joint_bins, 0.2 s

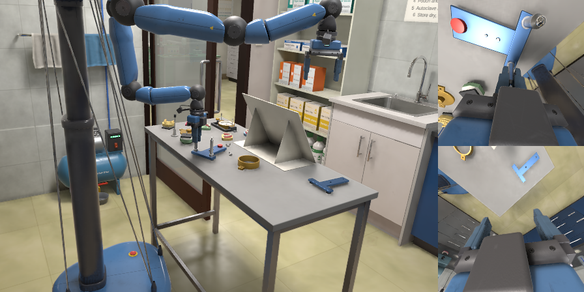R joints 20 75 37 0 -112 -90, 707 -448 452, 0 0 -100, 94 -35 0, 94. L joints -30 1 99 0 -99 -18, 393 37 78, 0 0 -100, -74 -67 0, 14. Torso joints 845. Base. Camera -28 -1563 648, 30 89 -34, 95 -30 4

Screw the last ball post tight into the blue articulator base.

128 128 128 128 128 128 255 128 129 127 128 128 115 1 128 128 128 128
